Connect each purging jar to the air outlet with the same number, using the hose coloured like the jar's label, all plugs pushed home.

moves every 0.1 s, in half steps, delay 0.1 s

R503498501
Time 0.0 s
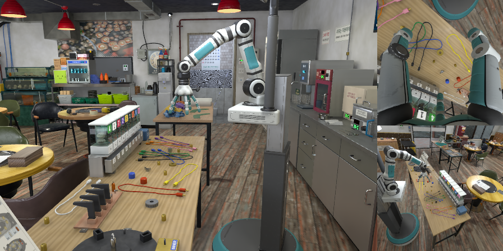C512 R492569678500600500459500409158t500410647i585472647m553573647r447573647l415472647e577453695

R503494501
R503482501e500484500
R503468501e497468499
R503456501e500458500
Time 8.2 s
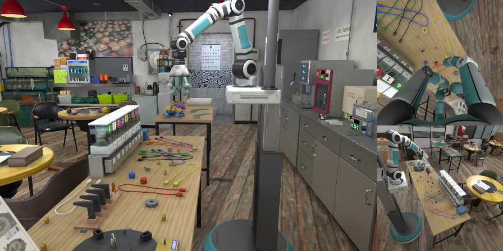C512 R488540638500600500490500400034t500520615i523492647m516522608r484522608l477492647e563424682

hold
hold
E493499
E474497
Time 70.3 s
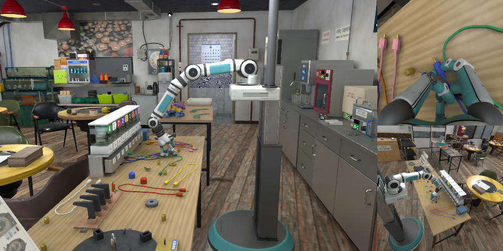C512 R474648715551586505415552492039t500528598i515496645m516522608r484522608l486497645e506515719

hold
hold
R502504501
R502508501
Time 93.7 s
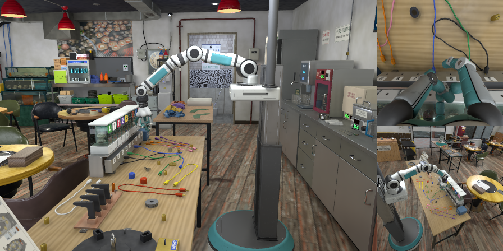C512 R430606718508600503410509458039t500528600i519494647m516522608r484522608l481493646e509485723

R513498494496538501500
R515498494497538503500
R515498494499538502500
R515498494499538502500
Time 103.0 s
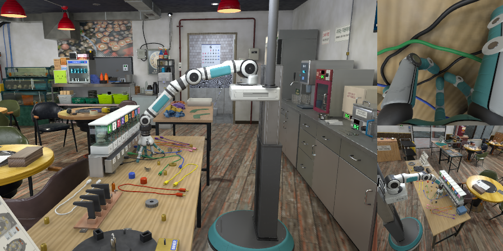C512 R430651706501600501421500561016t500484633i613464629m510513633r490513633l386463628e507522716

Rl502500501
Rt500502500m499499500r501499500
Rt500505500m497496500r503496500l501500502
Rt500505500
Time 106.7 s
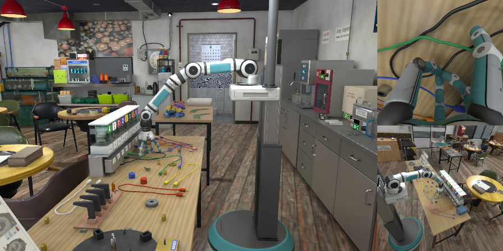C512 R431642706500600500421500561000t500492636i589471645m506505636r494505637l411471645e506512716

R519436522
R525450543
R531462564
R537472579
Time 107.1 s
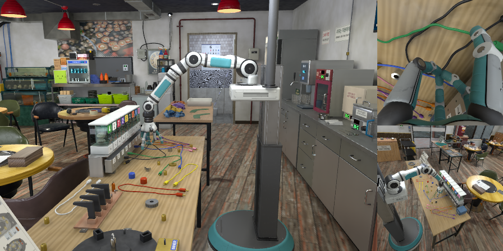C512 R435630713499600500421499561000t500492636i589471645m506505636r494505637l411471645e507495719

R540476582
R539482580
R536484577
R532486568
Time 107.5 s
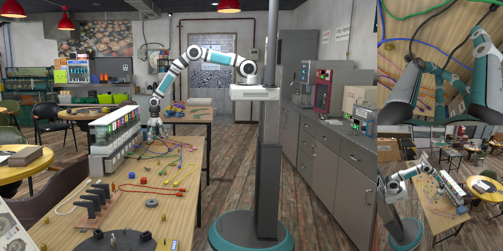C512 R443625731499600500421500561000t500492636i589471645m506505636r494505637l411471645e509484729

R524488554
R515494529
hold
hold
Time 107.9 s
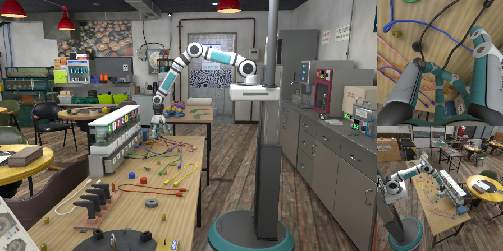C512 R447624740500600500421500561000t500492636i589471645m506505636r494505637l411471645e510480735

R502498501
hold
R504494501500498500500
R506472490500492500500
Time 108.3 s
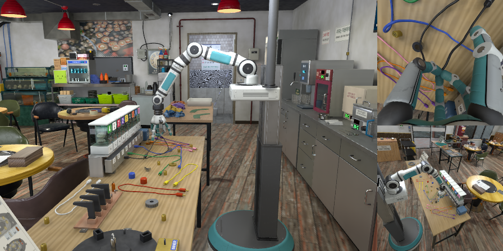C512 R447624740500600500421500561000t500492636i589471645m506505636r494505637l411471645e510480735

R507448481500486500500
R509440479500476500500
R507446481500466500500
R506448484499462498500
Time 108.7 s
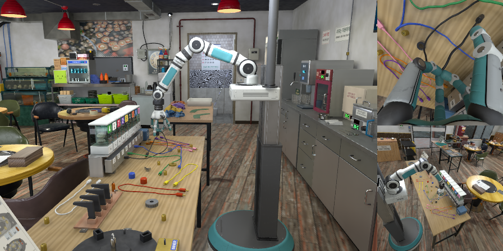C512 R449613736500600500413499549000t500492636i589471645m506505636r495505637l411471645e513473733

R508450483499462498500
R510450483500464500500
R511452480500464500500
R513456473500462500500
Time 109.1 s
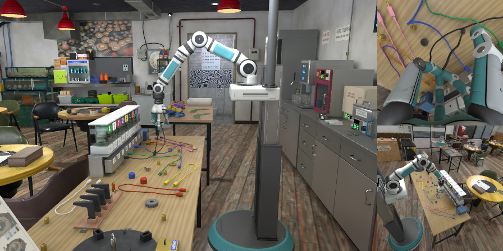C512 R450603732500600500402500522000t500492636i589471645m506505636r495505637l411471645e517465731

R515462467499462498500
R516468462499464498500
R520472459498466501500
R524472452498478501500
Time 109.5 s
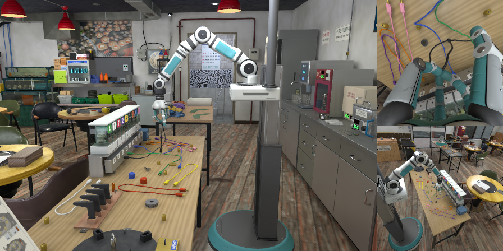C512 R453595724500600500400500494000t500492636i589471645m505505636r495505637l411471645e522458727

R528474451500492500500
R518484468
R506494490
hold
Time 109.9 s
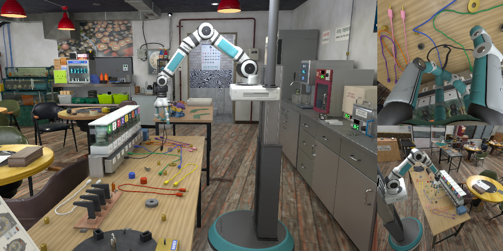C512 R457591715500600500401500487000t500492636i589471645m505505636r495505637l411471645e526453722

hold
hold
hold
R506486476
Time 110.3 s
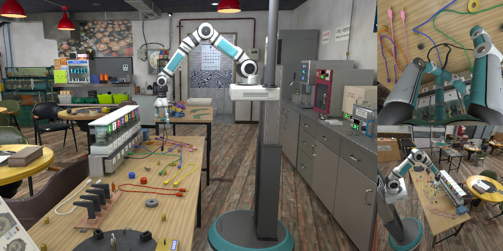C512 R457591715500600500401500487000t500492636i589471645m505505636r495505637l411471645e526453722

R506478448
R507474436
R509476435
R514488438
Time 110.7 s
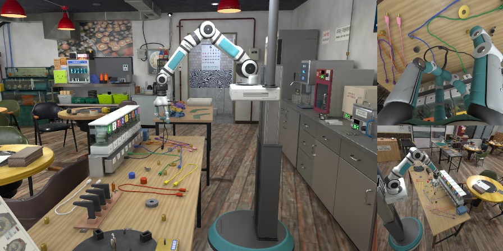C512 R458587702500600500401500487000t500492636i589471645m505505636r495505637l411471645e528451716

R520504440
R522514446
R520516455
R514510475
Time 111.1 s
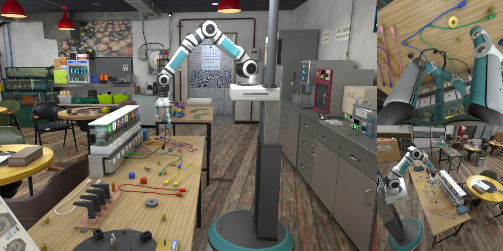C512 R461589691500600500401500487000t500492636i589471645m505505636r495505637l411471645e529452711

R507502494
hold
hold
hold
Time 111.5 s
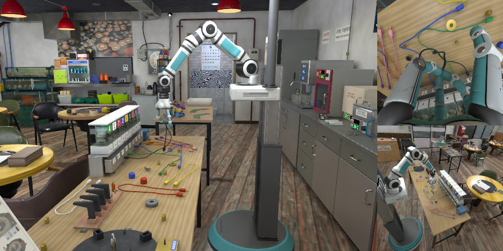C512 R462590689500600500401500487000t500492636i589471645m505505636r495505637l411471645e529452709

hold
R511492495498492501500
R520488490500482500500
R518490491500474500500
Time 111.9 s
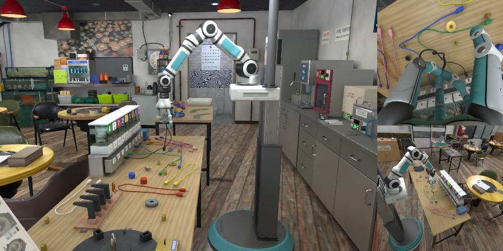C512 R464589688500600500402500481000t500492636i589471645m505505636r495505637l411471645e530451709

R511494495500470500500
R506496500500468500500
R504496501500466500500
R504496501500466500500
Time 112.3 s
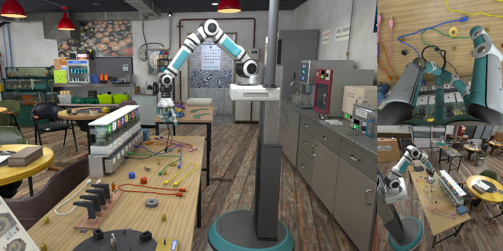C512 R465588687500600500410500457000t500492636i589471645m505505636r495505637l411471645e531450708

R506496500500466500500
R506496500500466500500
R504496499498466501500
R504496499498466501500
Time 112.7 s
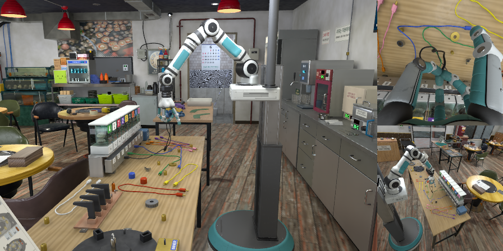C512 R466588686500600500422500438000t500492636i589471645m505505636r495505637l411471645e532450708

R506494500500468500500
R515490494500474500500
R522488490500482500500
R517492493
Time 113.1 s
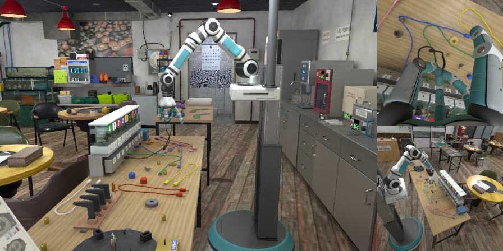C512 R468587685500600500438500421000t500492636i589471645m505505636r495505637l411471645e534448708

R508496498500498500500
hold
hold
R485496535500502500500
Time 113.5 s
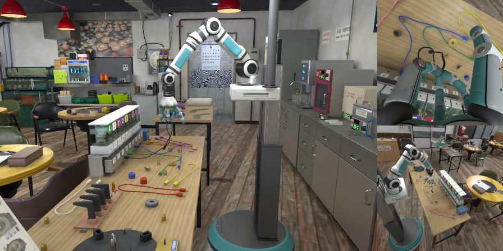C512 R469586684500600500439500421000t500492636i589471645m505505636r494505637l411471645e534448707

R469494567500506500500
R459494589500512500500
R457494591500516500500
R456492579500516500500
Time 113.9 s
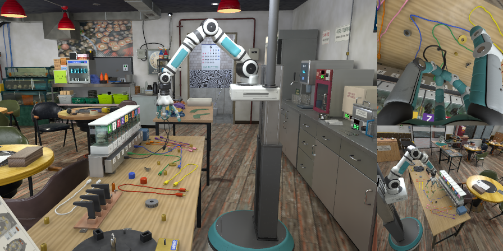C512 R462586699500600500434500425000t500492636i589471645m505505636r495505637l411471645e531449713

R454490557501516502500
R439486528501516502500
R423482501500516500500
R418480475500516500500
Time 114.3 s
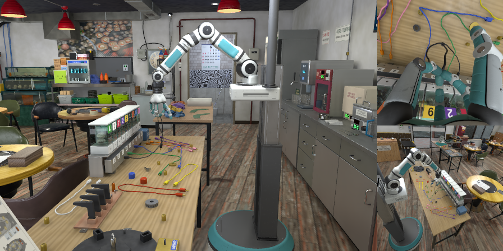C512 R446583708500600499424500435000t500492636i589471645m505505636r495505637l411471645e524455719

R424480451501518502500
R440482428501518502500
R458484412500518500500
R480490402500518500500
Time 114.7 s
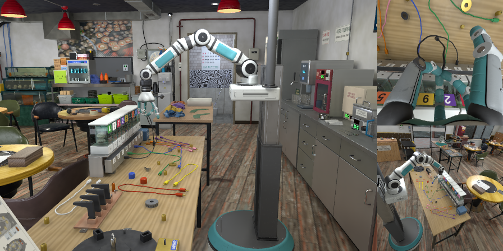C512 R433580695500600500417500444000t500492636i589471645m505505636r495505637l411471645e520463715

R499494401501518502500
R519498413499518502500
R539500431498516501500
R560504456498514501500
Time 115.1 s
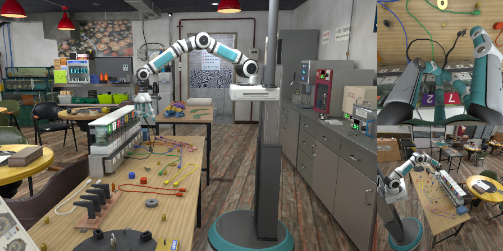C512 R434580675500600500410500456000t500492636i589471645m505505636r495505637l411471645e519468705

R578510480498514501500
R585516507500516500500
R585520528500516500500
R572522542500510500500
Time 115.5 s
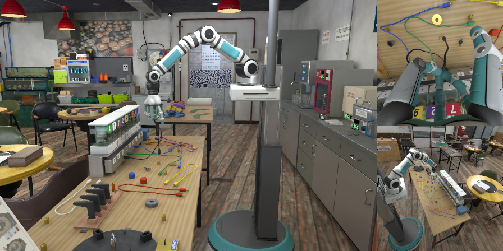C512 R453583673499600500405499468000t500492636i589471645m505505636r495505637l411471645e528457703

R554518543
R530510527
R511500509
R503498503
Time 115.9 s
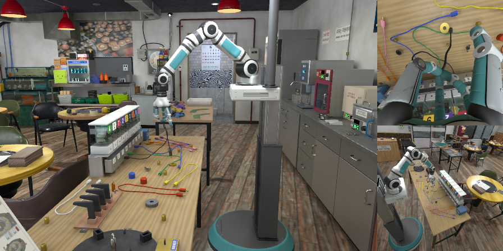C512 R460586679499600500405499470000t500492636i589471645m505505636r495505637l411471645e530453705

hold
hold
hold
hold
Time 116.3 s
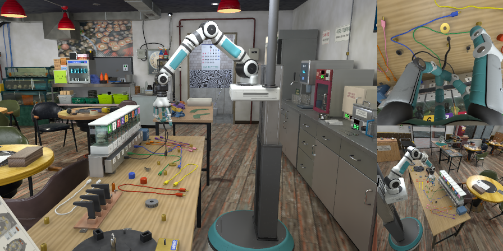C512 R460586679500600500405500470000t500492636i589471645m505505636r495505637l411471645e530453705

hold
hold
hold
hold
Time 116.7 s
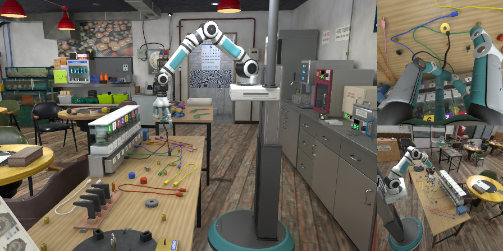C512 R460586679500600500405500470000t500492636i589471645m505505636r495505637l411471645e530453705

hold
hold
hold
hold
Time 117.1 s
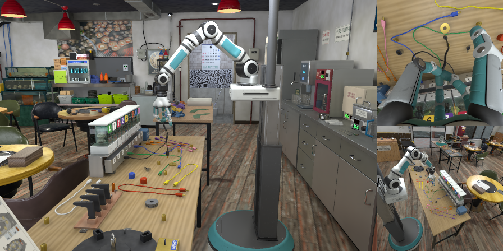C512 R460586679500600500405500470000t500492636i589471645m505505636r495505637l411471645e530453705

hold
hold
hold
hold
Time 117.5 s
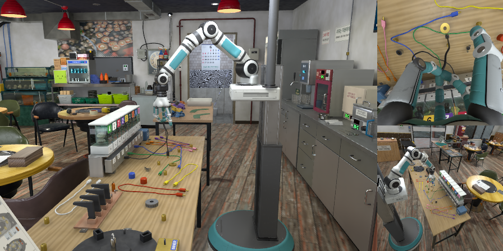C512 R460586679500600500405500470000t500492636i589471645m505505636r495505637l411471645e530453705

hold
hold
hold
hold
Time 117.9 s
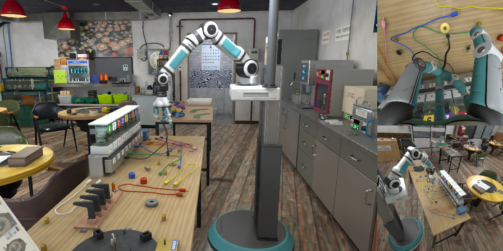C512 R460586679500600500405500470000t500492636i589471645m505505636r495505637l411471645e530453705

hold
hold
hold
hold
R499504534
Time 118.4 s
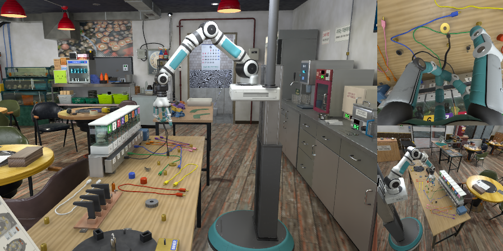C512 R460586679500600500405500470000t500492636i589471645m505505636r495505637l411471645e530453705

R494510568
R491516586
R490522588
R489536584
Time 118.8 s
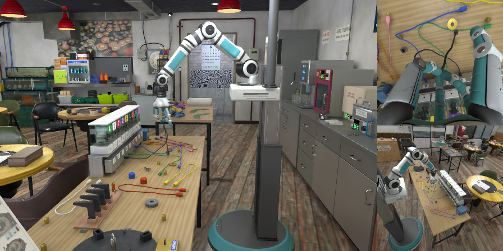C512 R458589690500600500405500470000t500492636i589471645m505505636r495505637l411471645e528453710

R489552580
R488564574
R486572568
R489576563
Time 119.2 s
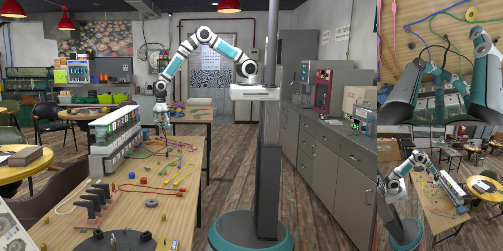C512 R455600708500600500405500470000t500492636i589471645m505505636r495505637l411471645e521460718

R490578561
R491580557
R491582555
R489582551
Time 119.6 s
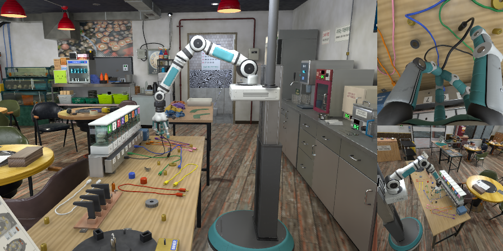C512 R452618721500600500405500470000t500492636i589471645m505505636r495505637l411471645e513473725

R491578548
R493566541
R497552532
R499528519
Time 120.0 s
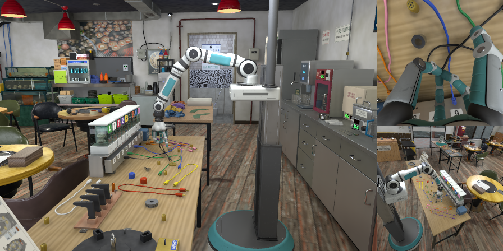C512 R450635731500600500405500470000t500492636i589471645m505505636r494505637l411471645e508488730

hold
R502498501
hold
hold
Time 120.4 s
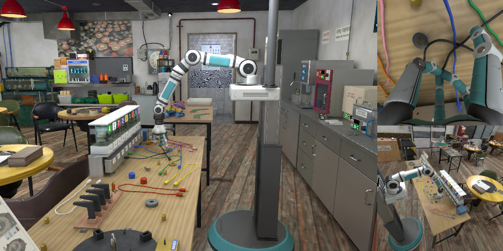C512 R449639734500600500405500470000t500492636i589471645m505505636r495505637l411471645e507492732

hold
R502534501
R502564501
R502550501
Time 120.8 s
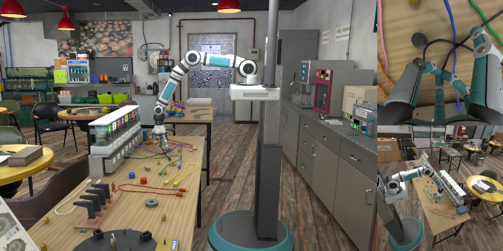C512 R449642734499600500405500470000t500492636i589471645m505505636r494505637l411471645e506494732

hold
hold
hold
hold
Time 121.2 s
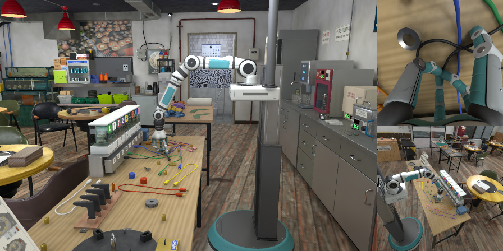C512 R449648733500600500405500470000t500492636i589471645m505505636r495505637l411471645e506500732

hold
Rt500509492r506494493
Rt500505493i506498497m496497495r504497494l494498497
Rt500496496i516495491m501504497r499504496l487496492
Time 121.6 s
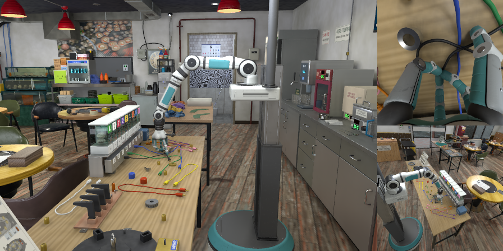C512 R449648733500600500405500470000t500492636i589471645m505505636r495505637l411471645e506500732

Rt500491497i518494489m505510499r495509497l482494489
Rt500490498i516495489m506510498r494510498l485495490
Rt500493500i511496491m505509498r496507499l490497492
Rm504506498r498503500l493497494
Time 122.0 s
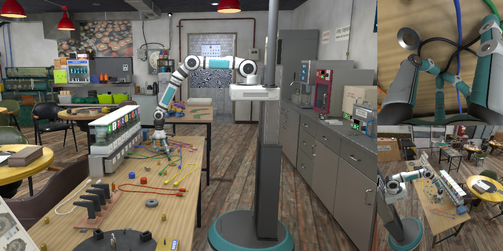C512 R449648733500600500405500470017t500483632i608465634m510513633r490513633l393465634e506500732

Rm501501500r500501500
hold
Rm499498501l499500499
hold
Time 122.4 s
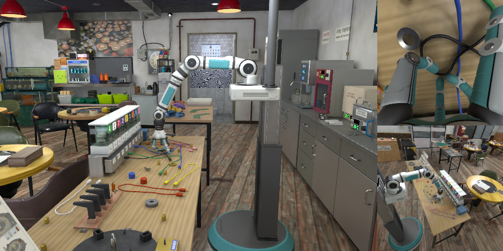C512 R449648733500600500405500470022t500482632i612463630m512517632r489515633l388463629e506500732

Rm499498500
hold
hold
R502482501
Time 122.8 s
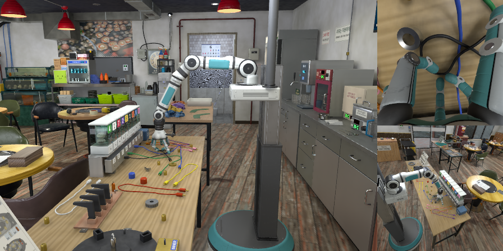C512 R449648733500600500405500470021t500482632i612463630m511515633r489515633l387463629e506500732

R502460501
R502440501
R502426501
R502420501
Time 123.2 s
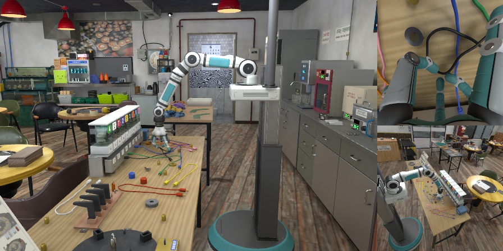C512 R449641733499600500405499470020t500482632i612463630m511515633r489515633l387463629e507493732

R502424501
R502452501
hold
hold
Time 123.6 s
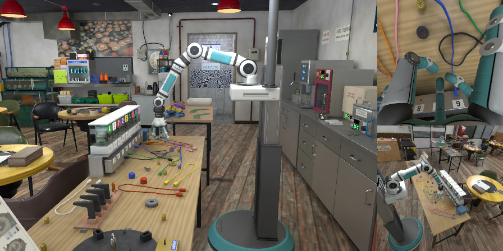C512 R449626733499600500405499470020t500482632i612463629m511514633r489515633l387463629e510481732

hold
Rt500501501l500500501
Rt500503505i490504509m499499503r501499503l506503506
Rt500522505i462515523m501502514r498504515l536515523
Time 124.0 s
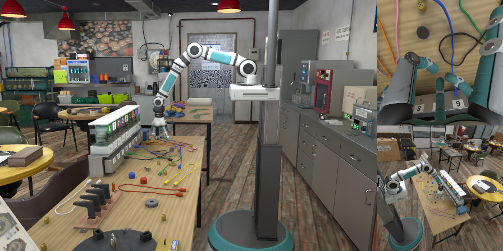C512 R449626733500600500405500470020t500482633i612463630m510514633r489515633l387463629e510481731

Rt500536500i436525527m501503518r498506520l565527528
Rt500538492i428527518m505508518r499506517l571529519
Rt500523493m501502509r499504509
Rt500510495r501500503l528511499
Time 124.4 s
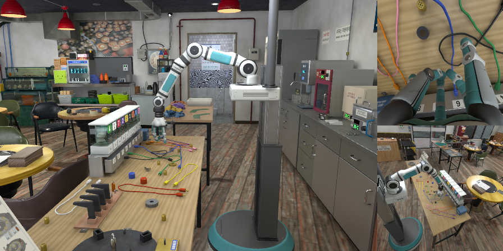C512 R449626733500600500405500470026t500514636i559484657m514520652r486522653l443487657e510481731

Ri488505498m499499501r504496499l505502500
Rt500498501i489503496m499499498r504494495l506501497
Rt500490508i489502485m498497486r503494483l507499487
Rt500486510i492499467m499498467r500496467l510498467
